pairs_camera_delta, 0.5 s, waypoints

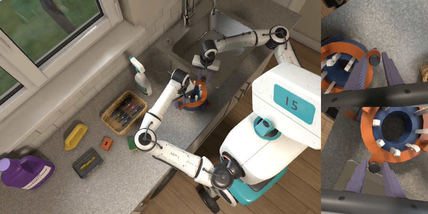R 233 -152 1265, 7 42 91, -94 -28 20, 35. L 101 -16 1213, 7 42 91, -88 46 -14, 35. Base. Camera 1211, -8 -42 -91

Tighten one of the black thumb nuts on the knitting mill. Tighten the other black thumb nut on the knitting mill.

R: position x=+0 y=+0 z=+0 rotation rx=-4.9 ry=-25.8 rz=-57.0 | L: position x=+0 y=+0 z=+0 rotation rx=-4.3 ry=-26.3 rz=-57.1 | base forward=+0 left=+0 turn_left=+0.0
